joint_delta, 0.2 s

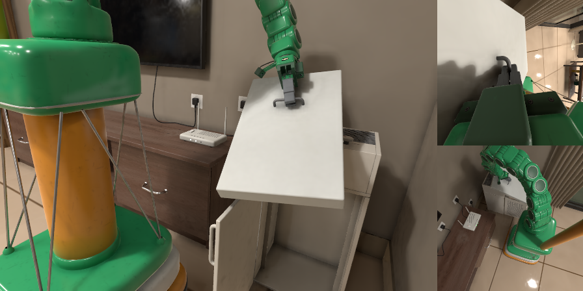R joints 47 18 -17 24 -18 18 73, 382 -443 740, -58 -34 -74, -78 -1 62, 7. Camera -348 -628 855, 82 46 -34, 50 -86 4

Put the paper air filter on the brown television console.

R454500506495546520539493
